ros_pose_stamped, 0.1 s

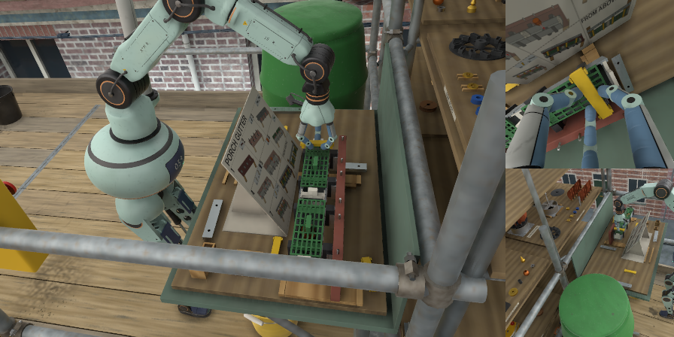R 572 -59 200, 0 6 -100, 87 49 3, 27, tips 0 -21 146, 20 11 150, -17 11 146. Base. Camera 622 -947 879, -21 73 -65, 98 18 -11
pose: {position: {x: 0.5716, y: -0.0594, z: 0.1999}, orientation: {x: -0.505, y: -0.862, z: -0.026, w: 0.017}}
gripper: {position: 0.0266}
thumb: {thumb_x: 0.0000, thumb_y: -0.0205, thumb_z: 0.1460}
index: {index_x: 0.0203, index_y: 0.0108, index_z: 0.1498}
middle: {middle_x: -0.0168, middle_y: 0.0114, middle_z: 0.1462}
base: {forward: 0.0000, left: 0.0000, turn_left: 0.000}

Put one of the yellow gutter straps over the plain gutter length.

pose: {position: {x: 0.5715, y: -0.0599, z: 0.1959}, orientation: {x: -0.506, y: -0.862, z: -0.024, w: 0.015}}
gripper: {position: 0.0120}
thumb: {thumb_x: 0.0000, thumb_y: -0.0194, thumb_z: 0.1459}
index: {index_x: 0.0157, index_y: 0.0089, index_z: 0.1482}
middle: {middle_x: -0.0138, middle_y: 0.0114, middle_z: 0.1451}
base: {forward: 0.0000, left: 0.0002, turn_left: 0.000}
